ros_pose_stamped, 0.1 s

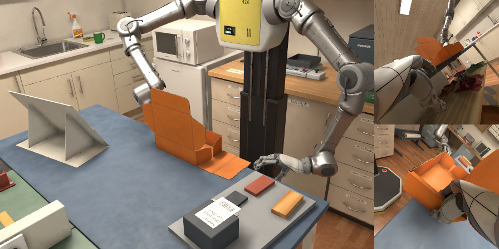R 514 -117 859, 1 -7 -100, -11 99 -7, 3, tips 17 40 133, 24 60 133, 6 58 135, -11 57 130. L 381 320 793, 41 -60 -69, -39 56 -73, 86, tips 10 0 134, 25 -102 135, 7 -102 135, -12 -102 131. Base. Camera 1377 886 1592, -63 -63 -45, -68 73 -6
right_pose: {position: {x: 0.5142, y: -0.1171, z: 0.8594}, orientation: {x: -0.054, y: 0.998, z: -0.034, w: 0.005}}
right_gripper: {position: 0.0031}
right_thumb: {thumb_x: 0.0168, thumb_y: 0.0396, thumb_z: 0.1333}
right_index: {index_x: 0.0240, index_y: 0.0597, index_z: 0.1328}
right_middle: {middle_x: 0.0060, middle_y: 0.0581, middle_z: 0.1347}
right_ring: {ring_x: -0.0113, ring_y: 0.0566, ring_z: 0.1304}
left_pose: {position: {x: 0.3808, y: 0.3201, z: 0.7934}, orientation: {x: -0.273, y: 0.876, z: -0.379, w: 0.119}}
left_gripper: {position: 0.0856}
left_thumb: {thumb_x: 0.0103, thumb_y: 0.0001, thumb_z: 0.1340}
left_index: {index_x: 0.0246, index_y: -0.1017, index_z: 0.1354}
left_middle: {middle_x: 0.0065, middle_y: -0.1017, middle_z: 0.1355}
left_ring: {ring_x: -0.0115, ring_y: -0.1020, ring_z: 0.1312}
base: {forward: 0.0000, left: 0.0000, turn_left: 0.000}

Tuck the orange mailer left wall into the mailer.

right_pose: {position: {x: 0.5132, y: -0.1177, z: 0.8494}, orientation: {x: -0.053, y: 0.998, z: -0.034, w: 0.002}}
right_gripper: {position: 0.0000}
right_thumb: {thumb_x: 0.0207, thumb_y: 0.0710, thumb_z: 0.1185}
right_index: {index_x: 0.0225, index_y: 0.0483, index_z: 0.1282}
right_middle: {middle_x: 0.0063, middle_y: 0.0482, middle_z: 0.1294}
right_ring: {ring_x: -0.0112, ring_y: 0.0536, ring_z: 0.1293}
left_pose: {position: {x: 0.3851, y: 0.2880, z: 0.7846}, orientation: {x: -0.276, y: 0.873, z: -0.383, w: 0.121}}
left_thumb: {thumb_x: 0.0102, thumb_y: -0.0006, thumb_z: 0.1340}
left_index: {index_x: 0.0246, index_y: -0.1018, index_z: 0.1354}
left_middle: {middle_x: 0.0065, middle_y: -0.1018, middle_z: 0.1355}
left_ring: {ring_x: -0.0115, ring_y: -0.1021, ring_z: 0.1312}
base: {forward: 0.0000, left: 0.0001, turn_left: 0.000}
